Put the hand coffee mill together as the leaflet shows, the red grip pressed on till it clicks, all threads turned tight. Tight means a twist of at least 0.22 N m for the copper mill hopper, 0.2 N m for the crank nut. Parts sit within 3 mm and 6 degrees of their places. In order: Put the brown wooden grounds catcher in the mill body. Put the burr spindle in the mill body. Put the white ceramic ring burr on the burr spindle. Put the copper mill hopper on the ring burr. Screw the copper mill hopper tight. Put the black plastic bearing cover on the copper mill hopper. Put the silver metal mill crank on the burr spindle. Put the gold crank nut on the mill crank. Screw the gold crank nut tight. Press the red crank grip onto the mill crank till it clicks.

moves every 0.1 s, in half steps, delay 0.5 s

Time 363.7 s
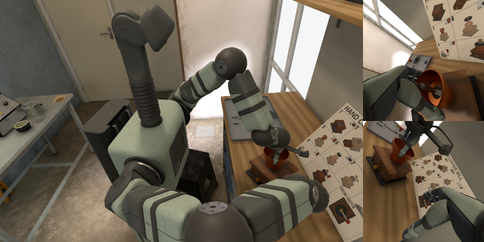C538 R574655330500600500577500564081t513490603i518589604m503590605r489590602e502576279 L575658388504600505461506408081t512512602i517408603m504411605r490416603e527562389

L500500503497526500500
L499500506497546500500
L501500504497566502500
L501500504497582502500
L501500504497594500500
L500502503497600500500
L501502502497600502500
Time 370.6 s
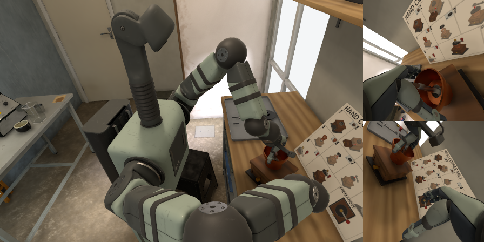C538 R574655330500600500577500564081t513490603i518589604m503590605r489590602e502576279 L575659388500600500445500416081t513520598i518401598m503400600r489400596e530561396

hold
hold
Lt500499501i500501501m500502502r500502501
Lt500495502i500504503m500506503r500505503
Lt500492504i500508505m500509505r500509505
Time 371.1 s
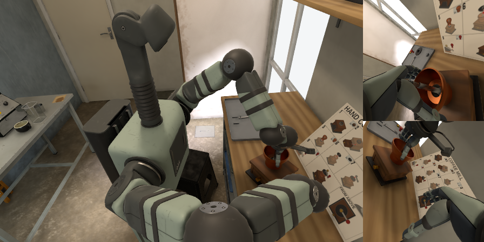C538 R574655331500600500577500564081t513490603i518589604m503590605r489590602e502575279 L574659387500600500477500403081t513520598i518401598m503400600r489400596e532565393

Lt500490505i500510506m500511504r500510505
Li500506504m500505503r500506503
L500500503500504500500t500505497i500501500m500504501r500504501
L500502503500518500500t501494502i500505502m500499500r500503500
L498502501500534500500t500488504i500507503m500501500r500503500
L497502500498556501500i500506502
L497502500498574501500
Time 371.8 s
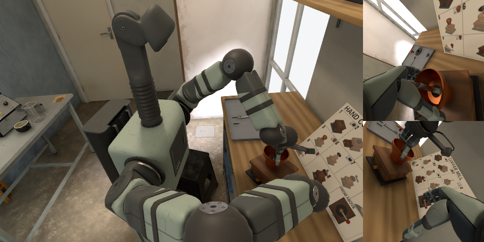C538 R574655330500600500577500564081t513490603i518589604m503590605r489590602e502575279 L574659387500600500477500403081t512515601i518407602m503410604r489410602e532565393

L498504501498590501500
L498506501498602501500
L498506501498608501500e502476582
L498506501500608503500
L497506500500602503500
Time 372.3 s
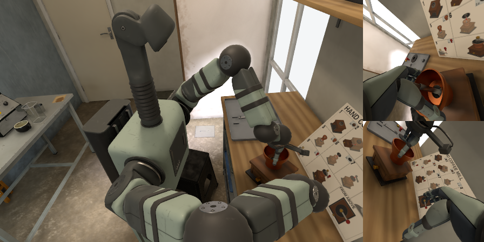C538 R574655330500600500577500564081t513490603i518589604m503590605r489590602e502576279 L575658388500600500454500411081t512515601i517407603m503411605r490414602e530562395

L497506500498596501500
L497506500498594501500
L497506500500594503500
L497506500500596503500e514544610
L497506500500602503500
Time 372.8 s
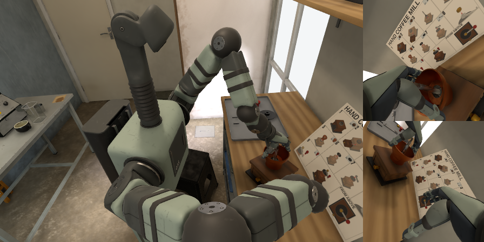C538 R574655331500600500577500564081t513490603i518589604m503590605r489590602e502576279 L575658387501600501400501491081t512515602i517407603m503411605r490414602e528554419

L497506500500606503500
L496506498500608500500
L496506501500608500500
L496506501501608502500
L496506501501608502500
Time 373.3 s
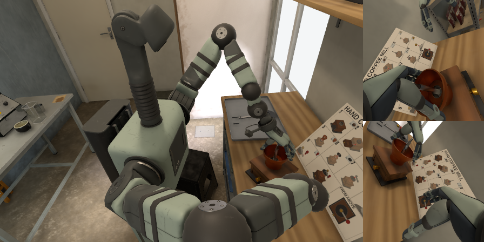C538 R574655331500600500577500564081t513490603i518589604m503590605r489590602e502576279 L575658387501600500429500570081t512515602i517407603m503411605r490414602e531562450

L496506501501608502500
L496506501500608500500
L496506501500608500500
L496506501500608500500
L497506502502608499500
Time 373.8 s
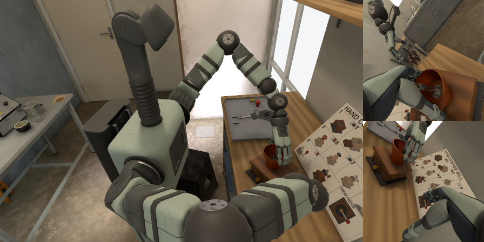C538 R574655331500600500577500564081t513490603i518589604m503590605r489590602e502576279 L575658387501600499509501600081t512515602i517407603m503411605r490414602e537568449

L497506502502604499500
L498506501501594502500
L498504501501578502500
L498504501500560500500
L498504501499540498500
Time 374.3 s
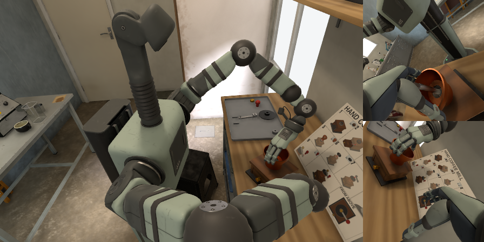C538 R574655331500600500577500564081t513490603i518589604m503590605r489590602e502575279 L574659387500600499588500547081t512515602i517407603m503411605r490414602e546571427

hold
L498504501500506500500
hold
hold
L498500501
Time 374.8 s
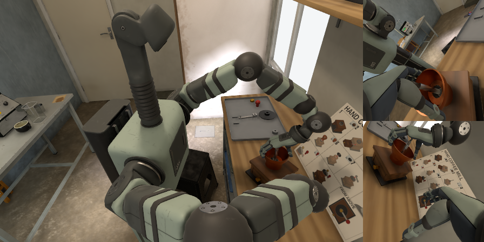C538 R574655331500600500577500564081t513490603i518589604m503590605r489590602e502575279 L574659387500600500596500472081t512515602i518407603m503411605r490414602e543573402

hold
L498500501
hold
hold
hold
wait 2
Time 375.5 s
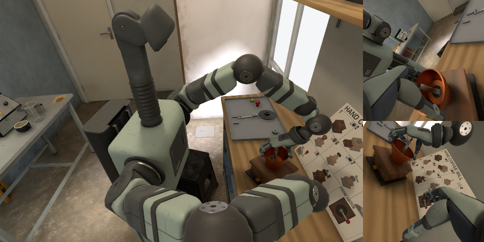C538 R574655331500600500577500564081t513490603i518589604m503590605r489590602e502575279 L574658387500600500593500464081t512514602i517407603m503410605r490414602e542573400

L498502501t500493502i501504501
L498506501t500498501i500501501
Lt500501500i500499500m500499500
L498504501500498500500r500499500
L498502501500482500500t500500499i500499500m500498500r500498500
L498498501500464500500t500500499i500499499m500498499
L497498502499442498500t500503498i499497498m500496498r500496500
L497498502499424498500t500506497i499494496m500493496r500492497
L497500500500410500500i499492493m500493495r500489494
L499500498500400500500t501502499i500492493r500491495
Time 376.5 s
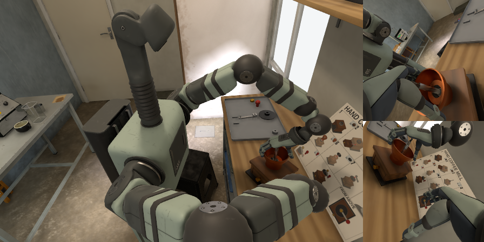C538 R574655330500600500577500564081t513490603i518589604m503590605r489590602e502575279 L574659387500600500594500466081t512517601i518406602m503410605r490414602e542573400

L499498498500396500500i500498496r500495497
L497498500500396500500i501501501
L496498501502396499500i500503503e473490593
L497498500502394499500
L499498498500394500500
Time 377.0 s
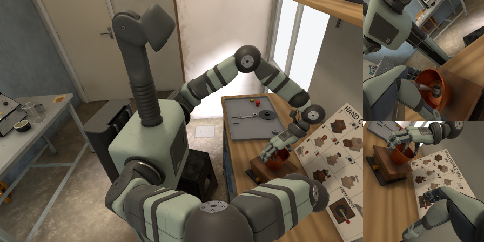C538 R574655331500600500577500564081t513490603i518589604m503590605r489590602e502575279 L574659387500600500595500531081t512521598i517400599m503402601r489404598e546572418

L500498500500394500500
L500498500502396499500
L500498500502396499500
L500498500502394499500
L500498500502394499500
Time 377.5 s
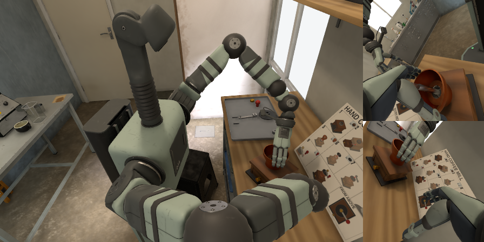C538 R574655331500600500577500564081t513490603i518589604m503590605r489590602e502576279 L574659387500600500527500596081t513521598i517401599m503401599r489401597e540569444

L499498498500400497500e502470430
L500498497500406497500e511480419
L500498500500408500500
L498500501500406500500
L500498500502404499500
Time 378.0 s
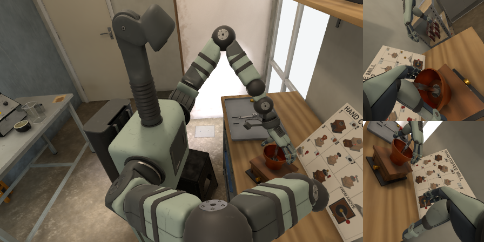C538 R574655331500600500577500564081t513490603i518589604m503590605r489590602e502576279 L574659388499600501428499569081t513521598i517401599m503401599r489401597e531560447

L498498501502398499500
L498498501500394497500
L497500502500394497500e509534420
L497500502499398498500
L498500504500408500500
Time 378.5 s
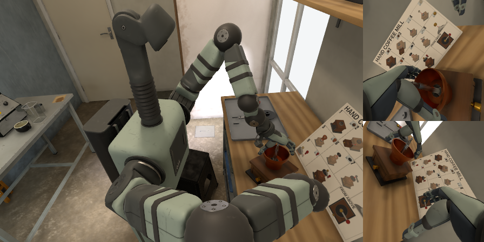C538 R574655331500600500577500564081t513490603i518589604m503590605r489590602e502575279 L575659387499600500401499490081t513521598i517401599m503401599r489401597e530554417

L497498502500424500500
L497498502500442500500
L497500502500462500500
L497500502
hold
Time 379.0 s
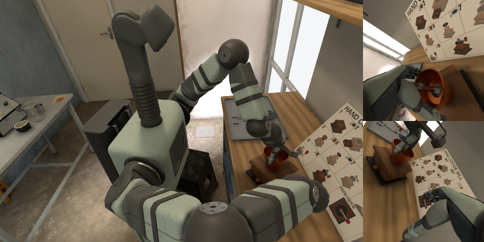C538 R574655331500600500577500564081t513490603i518589604m503590605r489590602e502576279 L575659388500600500450500414081t513521598i517401599m503401599r489401597e531562397

L497498502500500500500
hold
hold
Lt500497501i500504502m500502502r500503502
L500500503t500493503i500508505m500506504r500507504
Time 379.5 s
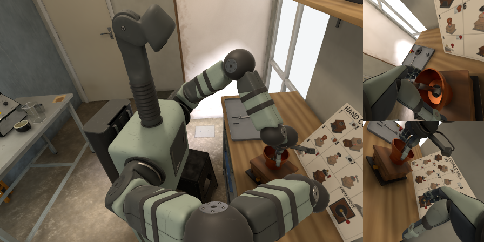C538 R574655331500600500577500564081t513490603i518589604m503590605r489590602e502575279 L574659388500600500478500402081t513521598i517401599m503401599r489401597e533566394

Lt500490505i500510506m500509506r500510505
Lt500491504i500506503m500511504r500511504
L498498501500502500500t500496502i500502501m500505502r500504502
L498500501500504500500t500505497m500505501r500503501
L498500501500516500500t500495502i500504502m500502501r500504500
L498500501500534500500t500488504i500508503m501503501
L498500501500556500500t500488504i500507502
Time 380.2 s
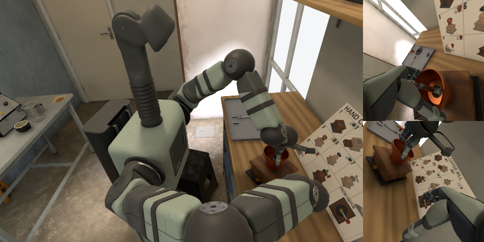C538 R574655331500600500577500564081t513490603i518589604m503590605r489590602e502575279 L574659388500600500478500402081t513515601i517408603m503409605r489410601e533566394

L498500501498574501500t500490503m500503500
L498502501498590501500t500490503i500506502m500504500
L500502500497602500500t500489503i500506502m500505500
L500502500497606500500t500488504i500507503
L498502501498604501500t500487504i500508503m500506501e512486601
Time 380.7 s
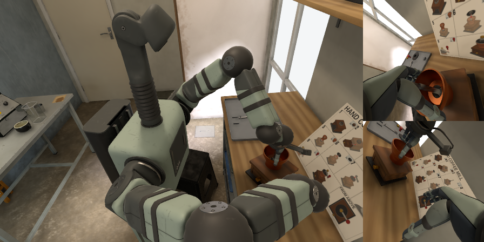C538 R574655330500600500577500564081t513490603i518589604m503590605r489590602e502575279 L574659388500600500455500411081t513514602i517408603m503411605r490416602e531562396

L497502500500600500500t500485504i500509503
L497504500500596500500i500511503r500502500
L497504500498592501500
L497504500498590501500t501483504i501511503m501507501e509534621
L497502500498592501500t502482504m501508501
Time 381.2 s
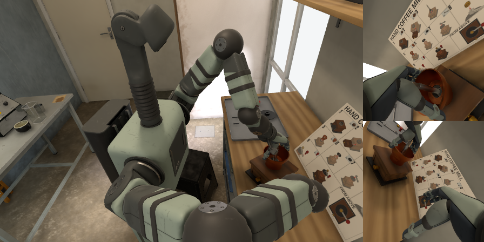C538 R574655331500600500577500564081t513490603i518589604m503590605r489590602e502576279 L575658387500600500402500481081t513514602i517407603m503411605r489416602e529554414

L497502500500598500500
L496502498500604500500
L496502498498606501500
L496502498498608501500
L496502498500608500500
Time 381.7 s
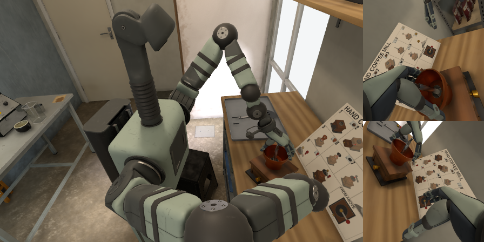C538 R574655331500600500577500564081t513490603i518589604m503590605r489590602e502576279 L575659387500600500417500555081t512514602i517409603m503412605r489416602e531558441

L496502498500606500500
L494502499501606502500
L496502501501608502500
L496502501500608503500
L496502501500606503500
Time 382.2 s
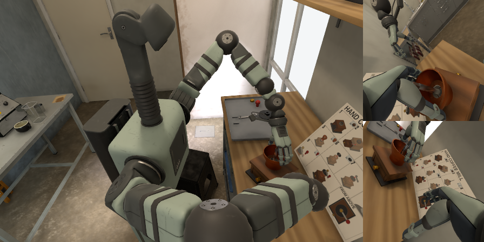C538 R574655331500600500577500564081t513490603i518589604m503590605r489590602e502575279 L575659387501600500508500600081t514514602i518410603m503412605r489416602e537568450

L497498500500486500500t492483503i500510503r501500501
hold
Lt492483503
Lt495484503r500502500
L499500496
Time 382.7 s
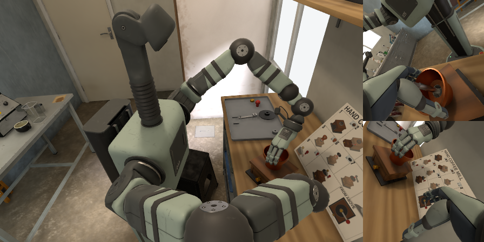C538 R574655331500600500577500564081t513490603i518589604m503590605r489590602e502575279 L574659387501600499582500557081t518513602i518410603m503412605r489417602e545571433

hold
L499500498500506500500
L499500498500510500500
L498500497500510500500t498485503i497511503m500509501r501503501
L498500497500512500500
